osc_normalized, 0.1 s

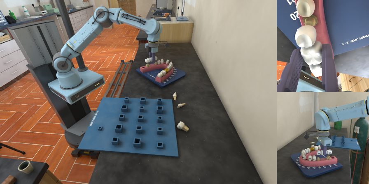R 548 374 96, -1 0 -100, 87 -50 -1, 30. Camera 1017 -368 491, -51 61 -61, 79 61 -6

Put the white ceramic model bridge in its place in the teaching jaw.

[0.000, 0.001, -0.023, 0.000, 0.000, 0.000, 0.97]
